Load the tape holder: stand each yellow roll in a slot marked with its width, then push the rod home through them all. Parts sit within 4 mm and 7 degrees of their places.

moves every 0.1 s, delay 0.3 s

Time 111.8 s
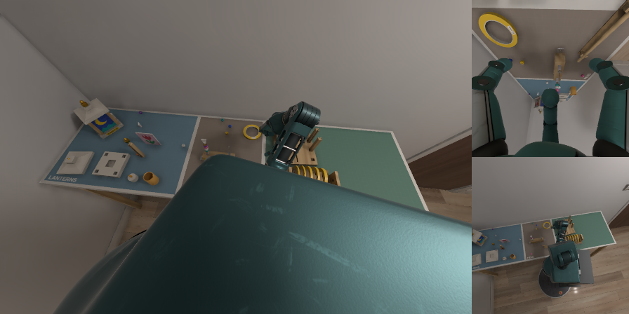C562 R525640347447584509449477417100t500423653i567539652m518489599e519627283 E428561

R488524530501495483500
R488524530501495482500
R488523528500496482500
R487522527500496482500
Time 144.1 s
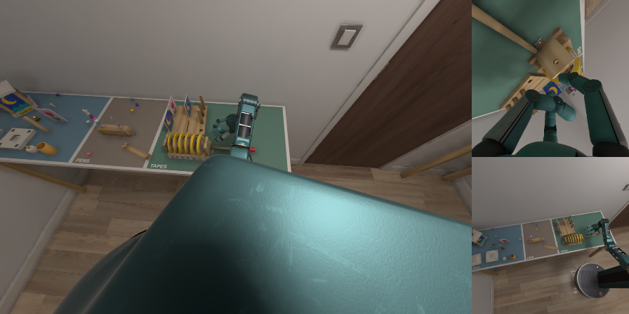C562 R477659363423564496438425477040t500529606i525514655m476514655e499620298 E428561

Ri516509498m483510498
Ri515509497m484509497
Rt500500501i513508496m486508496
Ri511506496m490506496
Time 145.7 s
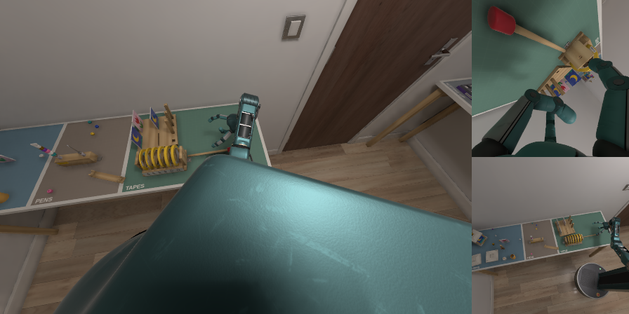C562 R477659363423564496438425477104t500528602i566538652m433538653e499620298 E428561

Rt500499498 B500500476
R498500500
R497499499t500499498
hold
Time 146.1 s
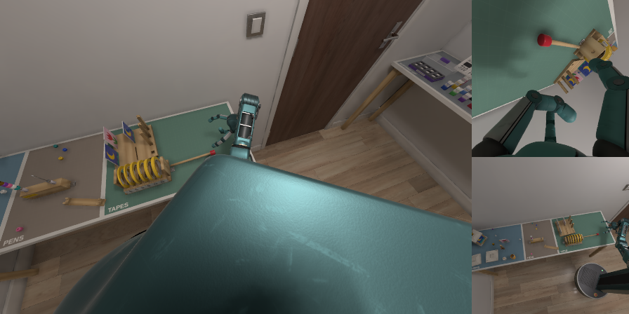C562 R477659363423564496438425477105t500529604i566538652m433538653e499620298 E428561

R500500500
hold
hold
Rt500500501
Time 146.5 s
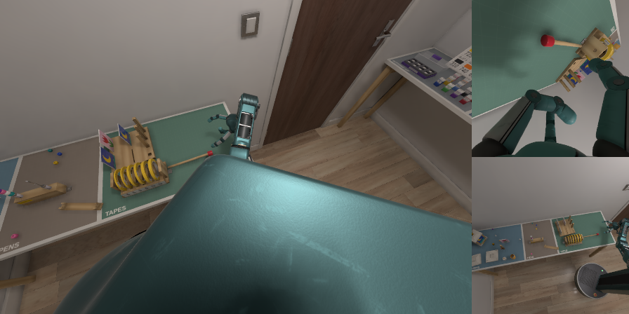C562 R477659363423564496438425477104t500528602i566538652m433538653e499620298 E428561

hold
Rt500501501
Rt500501501
R499502499t500501502
R495508496498497499500t500500501
R490516492496494498500t500499498
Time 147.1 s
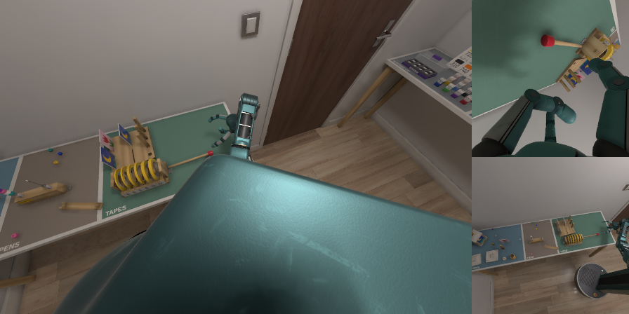C562 R477659363423564496438425477104t500528603i566538652m433538653e499620298 E428561

R484525486493491497500t500499497
R481531481492488496500
R485526483493490497500
R491517487495494498500
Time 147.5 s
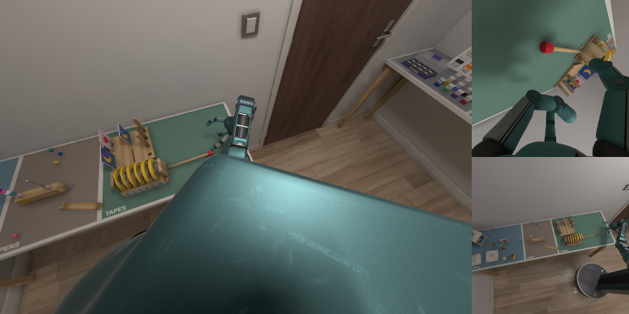C562 R474664361425565488438425477104t500528603i566538652m433538653e497620298 E428561

R496508493498497499500
Rt500500501
hold
Rt500500501
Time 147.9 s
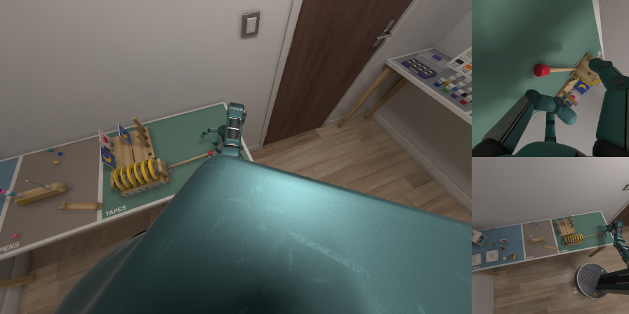C562 R468674354430566472438425476104t500528601i566538652m433538653e493619299 E428561

Rt500501501
Rt500501502
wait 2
Rt500499498
Rt500499497
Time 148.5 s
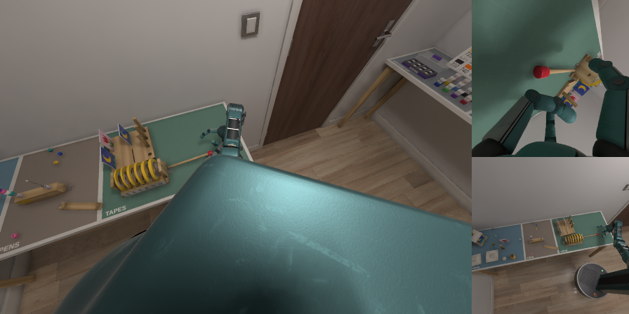C562 R468674353430566472438425475105t500529603i566538652m433538653e493619299 E428561

R500501500
R500506500
R499512500
R499517500
R499519499t500500501
R499518499
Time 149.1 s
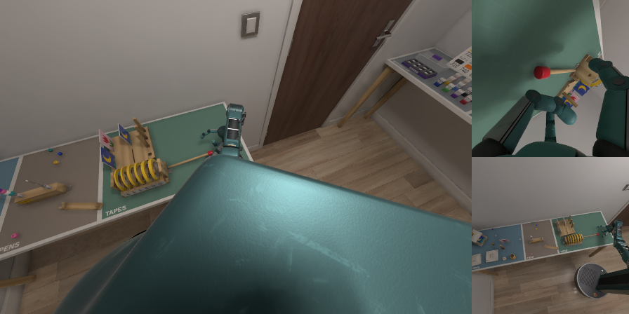C562 R468675353430566472439425475104t500528601i566538652m433538653e493619299 E428561

R500515500t500500501
R500508500t500500501
Rt500501502
R500501500500500499500t500501502
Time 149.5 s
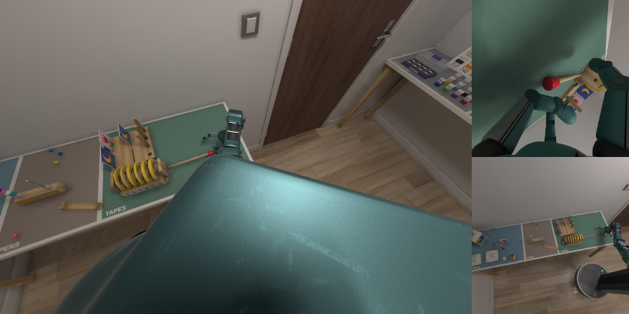C562 R468682353430566472439425476104t500528602i566538652m433538653e493618300 E428561

R500500500
Rt500499498
Rt500499497i492495501m508496501
Ri482490503m518489503
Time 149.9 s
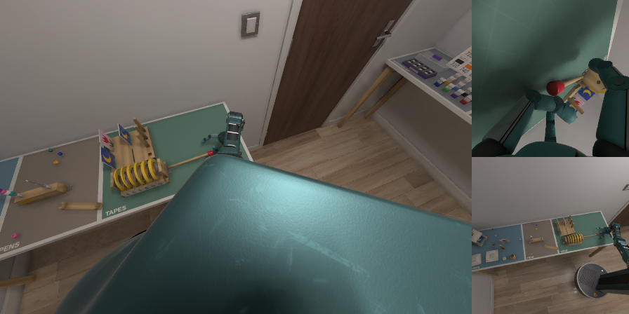C562 R468685353431566472438425475105t500529604i566538652m433538653e492617301 E428561

Ri482490503m518489503
Ri482490501m518490501
Ri482490499m518490499
Rt500500501i483490499m517490499
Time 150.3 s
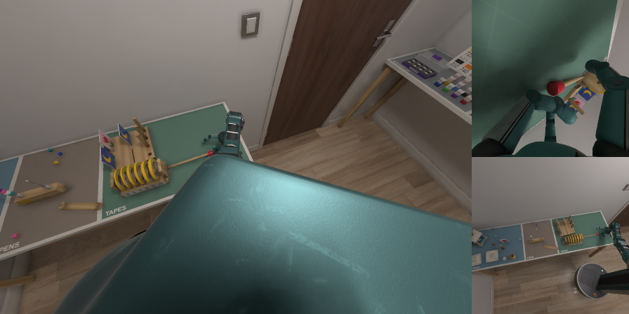C562 R468685353431567472438425475093t500528602i559534654m441534654e492617301 E428561

Ri486492499m515491499
Rt500500501i487493499m513492499
Rt500500501i487493498m513492498
Rt500501502i488493498m513493498
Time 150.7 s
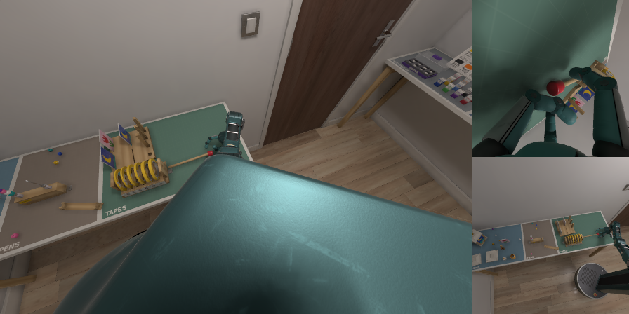C562 R468685353431567472438425475058t500528602i536521654m464521655e492617301 E428561

Ri488493498m513493497
Rt500501502i488493497m512493496
Rt500500502i487493496m513492495
R501499500t500500502
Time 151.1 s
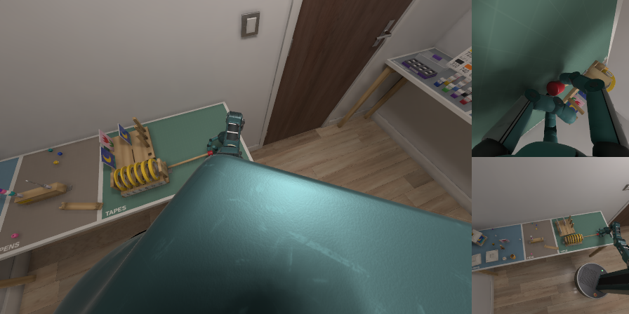C562 R468685353431567472438425475037t500528603i523513653m478513653e492617301 E428561

R504493501
R507488502i487493495
R509485501500501501500
R510483498499501503500
